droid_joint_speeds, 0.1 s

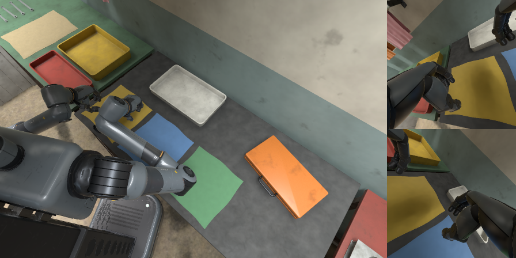R joints 16 37 -46 144 5 -104 62, 420 -95 155, 1 0 -100, 100 -1 1, 45, tips 17 16 123, 26 78 125, 6 77 125, -13 41 67. L joints 15 36 -45 143 5 -104 59, 422 94 156, 1 0 -100, -100 1 -1, 46, tips 17 -15 124, 26 -78 125, 6 -78 125, -13 -40 67. Torso joints 659. Base. Camera -41 -470 977, 47 11 -88, 22 -97 0

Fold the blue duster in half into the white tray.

[0.00, 0.00, 0.00, 0.00, 0.00, 0.00, 0.00, 0.53, 0.000, 0.000, 0.000, 0.000, 0.000, 0.000, 0.000, 0.000, 0.000, 0.000, 0.000, 0.000, 0.00, 0.00, 0.00, 0.00, 0.00, 0.00, 0.00, 0.52, 0.000, 0.000, 0.000, 0.000, 0.000, 0.000, 0.000, 0.000, 0.000, 0.000, 0.000, 0.000, 0.000, 0.000, 0.000, -0.55]
